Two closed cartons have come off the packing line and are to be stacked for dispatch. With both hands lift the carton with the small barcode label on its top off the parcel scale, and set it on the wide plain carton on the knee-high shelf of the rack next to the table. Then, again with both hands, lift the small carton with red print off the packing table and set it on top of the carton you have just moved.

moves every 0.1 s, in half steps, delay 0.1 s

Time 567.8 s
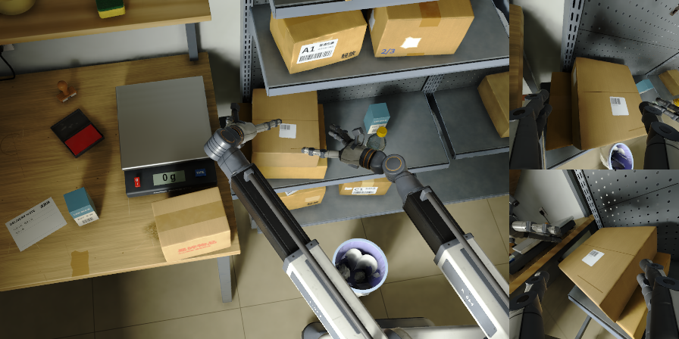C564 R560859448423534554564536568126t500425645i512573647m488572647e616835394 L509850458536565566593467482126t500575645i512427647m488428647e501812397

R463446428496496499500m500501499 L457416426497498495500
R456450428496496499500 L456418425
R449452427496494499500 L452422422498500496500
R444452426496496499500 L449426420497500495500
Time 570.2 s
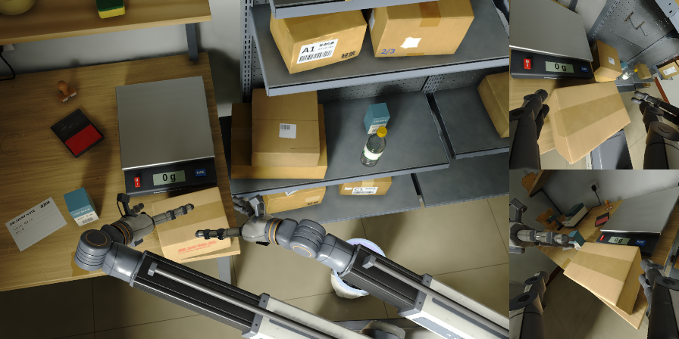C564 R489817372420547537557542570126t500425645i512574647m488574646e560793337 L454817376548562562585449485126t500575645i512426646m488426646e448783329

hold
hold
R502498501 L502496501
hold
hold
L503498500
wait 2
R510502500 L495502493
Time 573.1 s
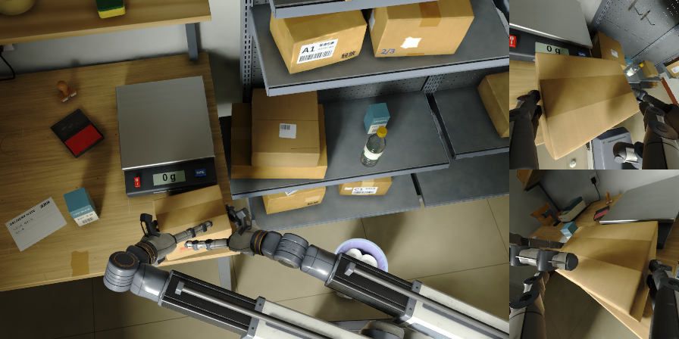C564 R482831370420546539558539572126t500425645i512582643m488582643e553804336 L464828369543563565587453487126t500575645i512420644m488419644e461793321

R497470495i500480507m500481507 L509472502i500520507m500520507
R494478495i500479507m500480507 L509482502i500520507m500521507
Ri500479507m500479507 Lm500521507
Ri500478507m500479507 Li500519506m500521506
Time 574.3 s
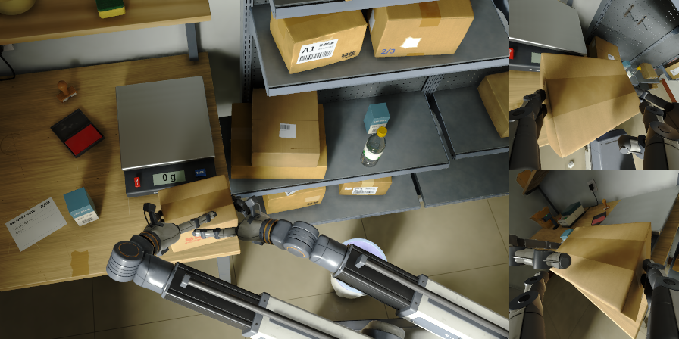C564 R489822376421546540559539571126t500425646i512575646m488575647e559797340 L468820374543563565588454487126t500575646i512425646m488425646e465785325

R558456568500500503500 L587458584504510495500i500521506m500522506
R558460571501500506500 L586462588504512495500
R557466572502502504500 L587470589504512495500
R556472577502502504500 L586476594501514496500m500523506
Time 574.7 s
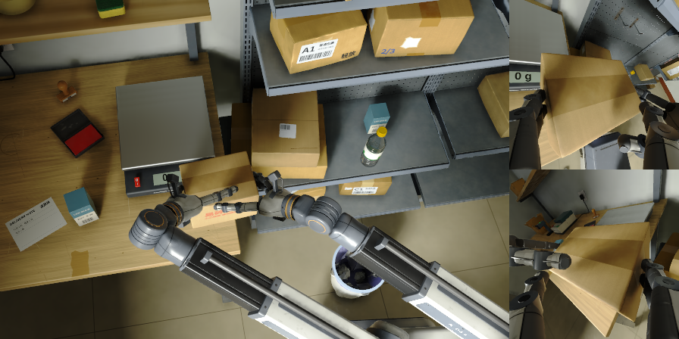C564 R502815390423547543562539568126t500425646i512574647m488573647e569791349 L482812389544564563588454485126t500575646i512425647m488425646e476779338

R552480579500504503500 L585484595501514496500i500522505
R551490580500504503500i500479505 L582490598503514497500
R548498580502504504500m500481505 L580500599504514495500
R545506581502504504500 L580508599502516494500m500523506
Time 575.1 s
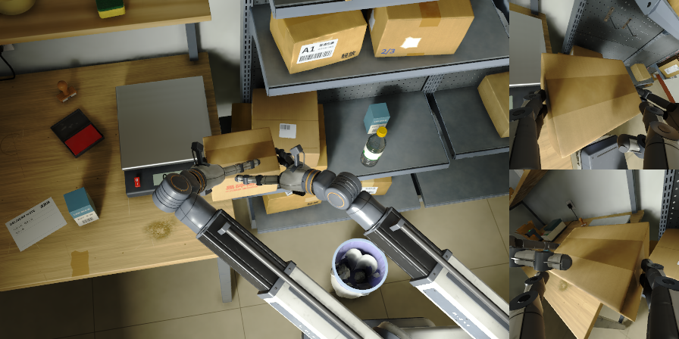C564 R515812407426548548567538564126t500425646i512573647m488573647e578789361 L495810406547564560587455480126t500575646i512426646m488426646e485777354

R542514581502504504500 L577518599501516496500
R539522581502504504500i500480505 L574524599503514497500i500521506
R538528583502504504500 L572530598503514497500
R537534582500504503500 L571536597502512494500
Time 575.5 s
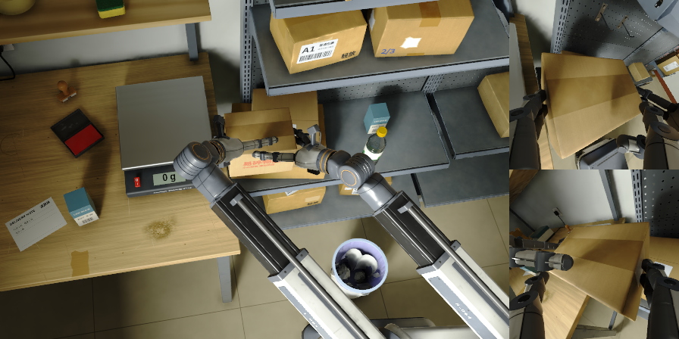C564 R528817426431547554572538559126t500425646i512574646m488574647e587793375 L508815427551565557586455474126t500575646i512426646m488426646e493781376

R535536583500504503500 L569538595502512494500
R534538582502502504500m500481505 L568542594501512496500
R533542583502500504500i500480506 L568542594
R531542582502498504500 L566544593501510496500
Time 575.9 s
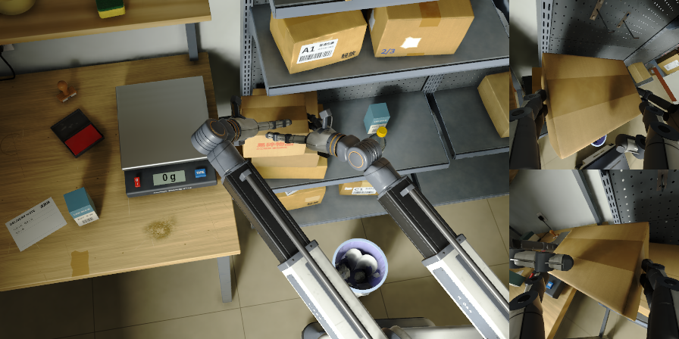C564 R536824441434548558575537555126t500425646i512574646m488574647e591798385 L516822443553565555584455471126t500575646i512426646m488426646e498786390

R527540574500498503500 L561542583m500522506
R520536561 L552540569
R510532542 L545536550i500520506
R503528525502494504500 L536530532m500522506
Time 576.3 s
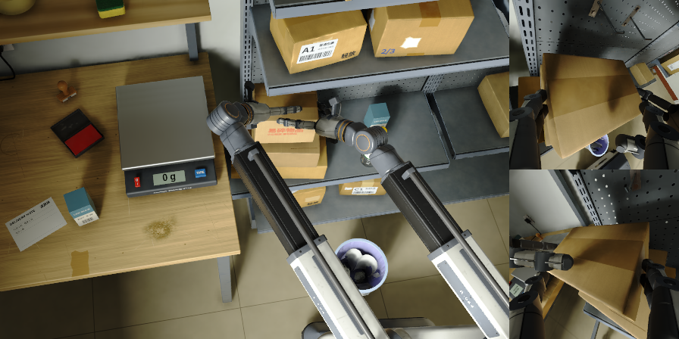C564 R544834457435548559576537553126t500425646i512574647m488574646e596806399 L524831459554565553584455469126t500575646i512427647m488427647e503794405

R495524512 L529524518
R490518502 L525520510m500521506
R487510497 L522512505
R485502496m500482506 L522504502i500519505
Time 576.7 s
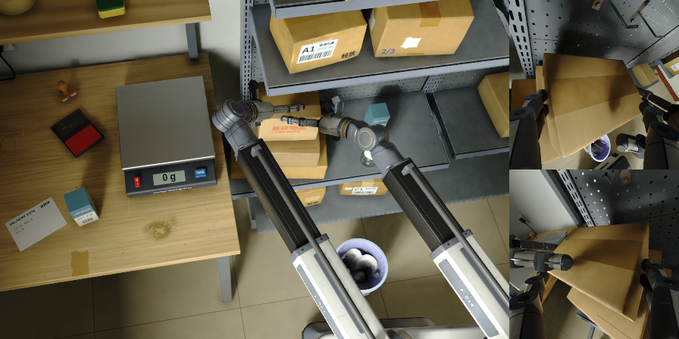C564 R547840461435548559576537553126t500425646i512574647m488574647e598811403 L527838464554565554584455469126t500575646i512427647m488427647e505799409

L522500502501506496500i500519505
Li500518505
Lm500520506
R487498494i500481505m500483505 L520498501
R492496494 L513498500
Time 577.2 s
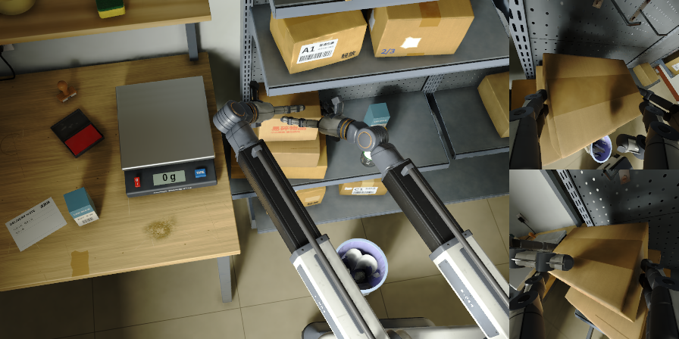C564 R547841462436548560576537553126t500425646i512573647m488573647e598812403 L527838464554565554584456469126t500575646i512427647m488427647e506800409

R499496494 L504498501
R507496495i500482505m500485504 L496498502i500517505m500519505
R514494496i500484504 L490496500i500514504
R521494496i500487504m500490503 L483496499i500511503m500513503
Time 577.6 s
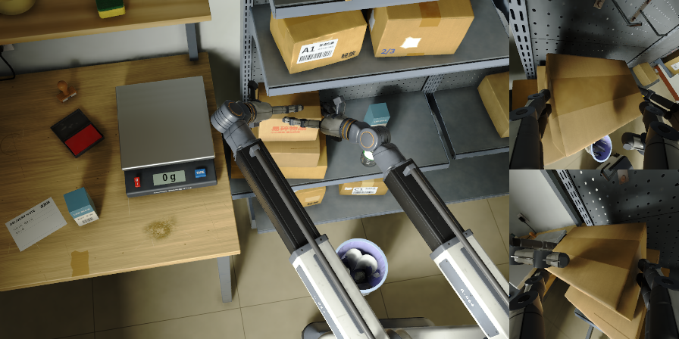C564 R549841461435548559576537554126t500425646i512569648m488569649e600812403 L526838464555564553584456468126t500575646i512432649m488432649e504800409

R528490497i500491502m500494501 L477492497i500507502m500509502
R532478493i500496501m500499500 L474478494501500498500i500502500m500504501
R534466484502496501500i500506498m500509497 L473466486503496500500i500491497m500495499
R536460459i500514496m500513496 L472460464i500487496m500487496
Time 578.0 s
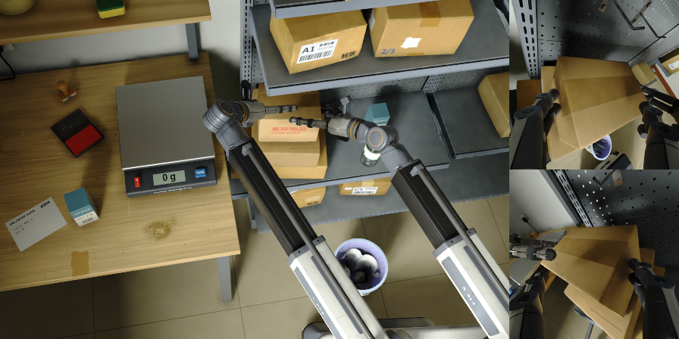C564 R553839461433547558574538555117t500425646i512558651m488560651e604811402 L521837464556564553583454467116t500575646i512441651m488442652e499799410

R536464437i500514496 L473462442i500487496m500486496
R534470414i500510497m500507498 L473470416m500489496
R530478403i500505498 L478478404
R525484407500502500500 L480486404498502499500
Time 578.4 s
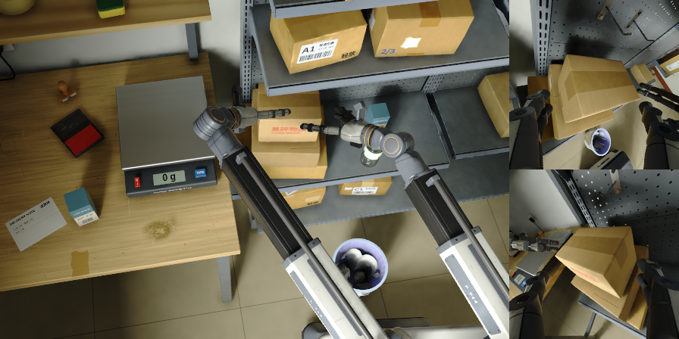C564 R560833450432546557574538556126t500425646i512572648m488572647e612806392 L515831454555563555583455468126t500575646i512428647m488429648e495794400

R520486418 L484488415498504499500
R515490440 L489492437
R511492458 L493492458
R506496479 L496494479
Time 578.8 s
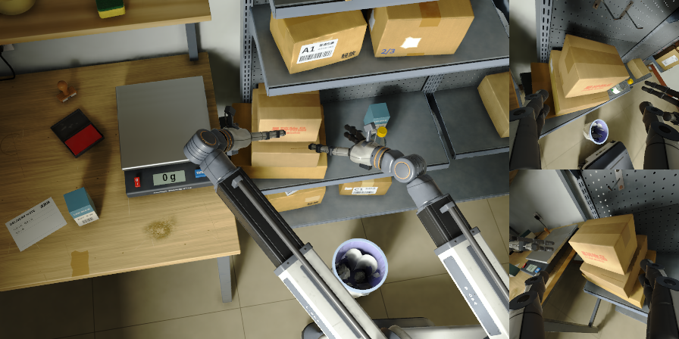C564 R564830433433546558574538555126t500425645i512574647m488574647e617804374 L512829436557563553582454467126t500575645i512427647m488426647e492793383

R502496491 L499496492499502502500
hold
hold
hold
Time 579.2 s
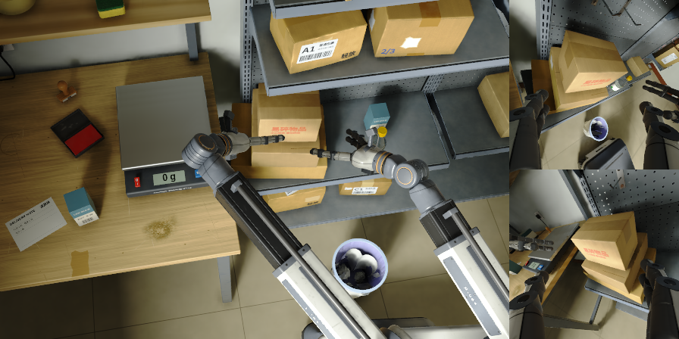C564 R565830431433546558574538555126t500425645i512574647m488574647e617804373 L511828434557563553582454466126t500575645i512427647m488426647e492792383

hold
hold
hold
hold
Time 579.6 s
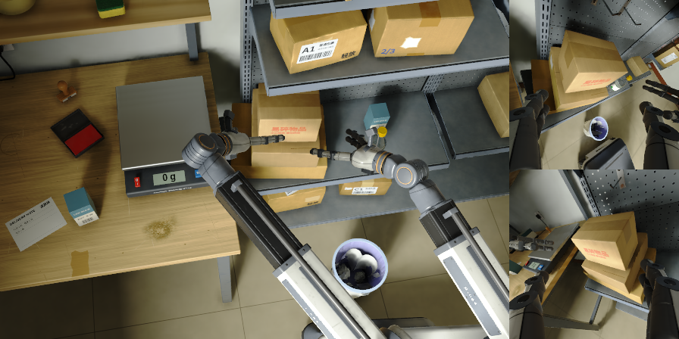C564 R565830431433546558574538555126t500425645i512574647m488574647e617804373 L511828434557564553582454466126t500575645i512427647m488426647e492792383

hold
hold
hold
hold
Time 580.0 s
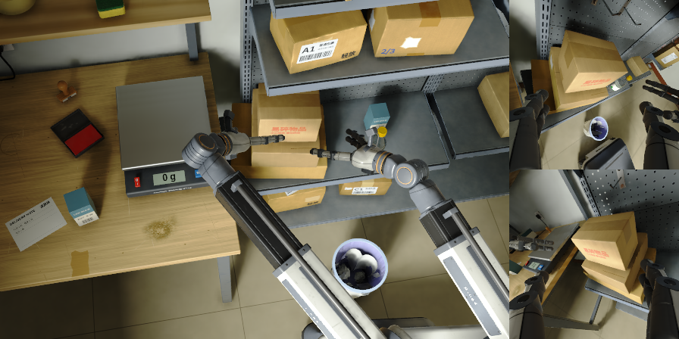C564 R565830431433546558574538555126t500425645i512574647m488574647e617804373 L511828434557564553582454466126t500575645i512427647m488426647e492792383

done
